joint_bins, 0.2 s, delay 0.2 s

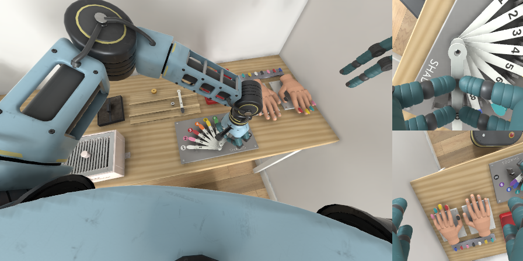R joints 3 132 11 108 -46 88 110, 385 -352 1163, 0 0 -100, 0 100 0, 112, tips 19 -66 131, 19 66 131, -19 66 131, -19 -66 131. L joints 101 -6 -115 91 -79 64 140, 357 -95 875, 0 0 -100, 67 74 0, 2, tips 19 9 109, 19 -10 109, -19 -9 109, -19 9 109. Torso joints 697. Base. Head 6 63. Camera 116 5 1377, 45 5 -89, 11 -99 0

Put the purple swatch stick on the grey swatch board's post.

128 128 128 128 128 128 128 255 128 128 128 128 128 128 128 128 128 128 128 128 126 127 126 126 127 127 128 0 128 128 128 128 128 128 128 128 128 128 128 129 128 128 128 128 128 128
